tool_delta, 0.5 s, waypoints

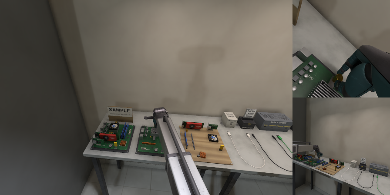R 70 737 807, 0 100 0, 2 0 100, 0, tips 12 35 121, 17 60 122, 7 33 70, -8 28 64, -17 31 56. Base. Camera 782, 0 52 85, 100 0 0

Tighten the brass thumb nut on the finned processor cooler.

R500500500500500501500t500498500i500501500m500500500r500500499l500500499 B500500500
